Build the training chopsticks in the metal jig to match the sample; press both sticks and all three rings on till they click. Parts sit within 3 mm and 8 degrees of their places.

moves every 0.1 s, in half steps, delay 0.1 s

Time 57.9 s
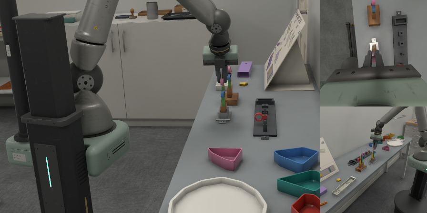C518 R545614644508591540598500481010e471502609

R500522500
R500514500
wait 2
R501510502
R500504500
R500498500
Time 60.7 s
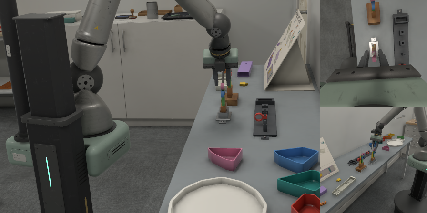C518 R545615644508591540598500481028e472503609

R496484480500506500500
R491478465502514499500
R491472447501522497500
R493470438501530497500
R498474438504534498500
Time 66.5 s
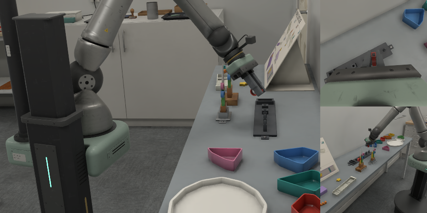C518 R573617619552577462440501420013e482509617

R481474532504538505500
R480474535504538505500
R480476539503538503500
R478478540503538503500
R476478541503538503500
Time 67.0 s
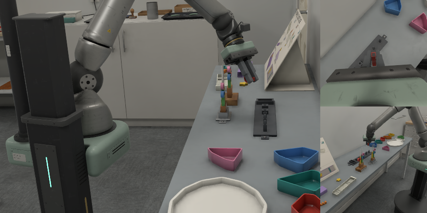C518 R567609628532580449415501447013e484511621

R477478542503538503500
R479478542501538502500
R478480540501538502500
R477480538503538501500
R479480537502538499500
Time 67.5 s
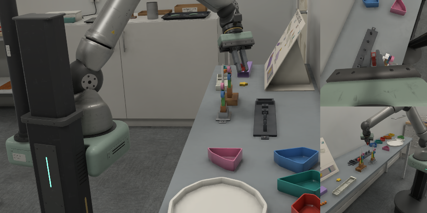C518 R561603639511582443402500481013e487515628

R479478537502538499500
R480480535502536499500
R483482527503528501500
R489488520501520502500
R496494510500512500500
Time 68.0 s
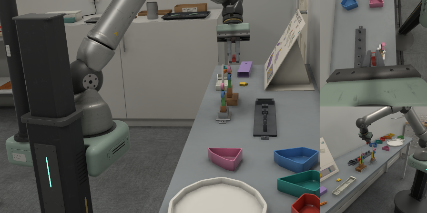C518 R556598648494583444401500512013e490519633

hold
hold
hold
hold
R488500497
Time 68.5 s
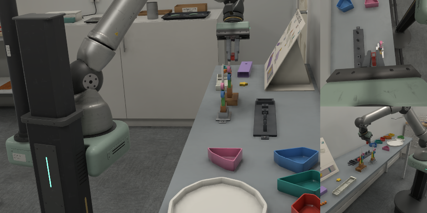C518 R555597650489583445402500519013e490520633

R475502493
R466502491
R463506490
R471512493
R483522496
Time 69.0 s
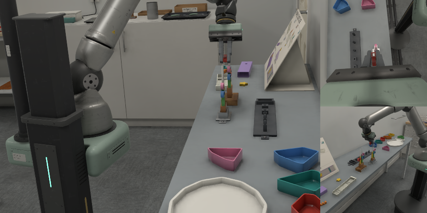C518 R547598648490583445402500519013e486516631

R493536499
R498548501
R500560500
R503566501
R502566499e527522506
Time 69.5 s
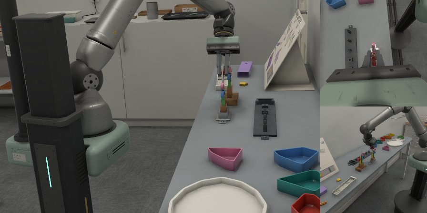C518 R546610648489583445402500519013e488517633

R500560500
R500546500
R500536500
R500528500
R499522498
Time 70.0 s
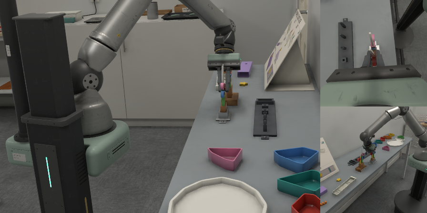C518 R546624647489583445402500519013e493523635

R500514500
hold
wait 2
R501508497
R501504497
R499498498
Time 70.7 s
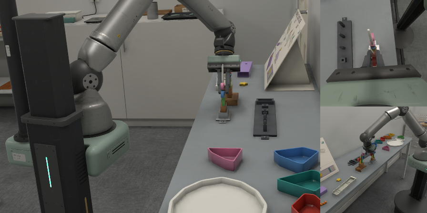C518 R546625648489583445402500519013e494524636

R500492500
R500490500
hold
hold
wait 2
R500504500
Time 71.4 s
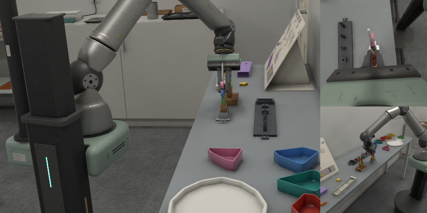C518 R546623648489583445402500519013e493523635

R500508500
hold
R500502500500500500515
hold
hold
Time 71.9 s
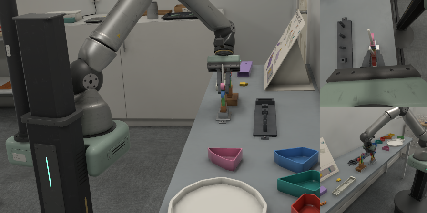C518 R546625648489583445402500519027e493523636

hold
hold
hold
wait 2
R502490506
R503478512
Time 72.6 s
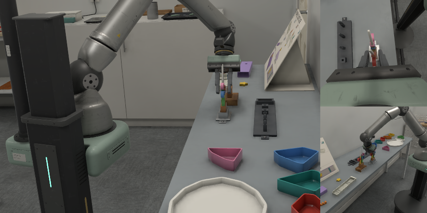C518 R546624648489583445402500519028e493523636

R504468520504502498500
R505460528510504498532
R508442540510502498500
R511426547508502499500
R507410538502500499500
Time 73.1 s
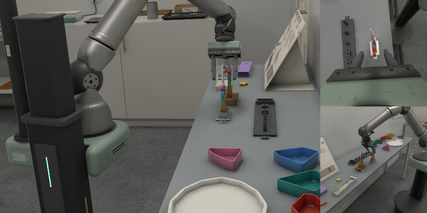C518 R548612656490586450402500521060e491521635

R505400517496498502500
R500398500494498502500
R498406490492498501500
R495426489492498501500
R497450493494500502500
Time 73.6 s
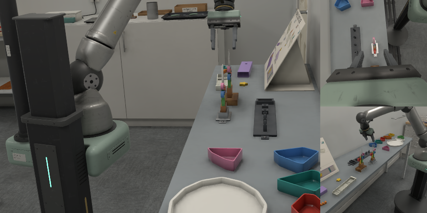C518 R548586658490584447402501520060e486517634

R500476496496500502500
hold
R500500500
hold
hold
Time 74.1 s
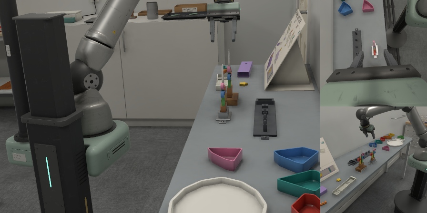C518 R548581658489583445402500519060e485516634

hold
hold
hold
hold
hold
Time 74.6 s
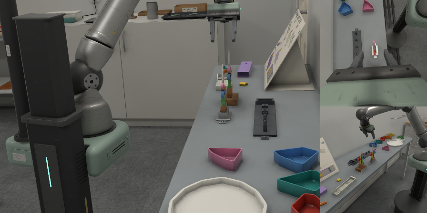C518 R548581657489583445402500519060e485516634

done
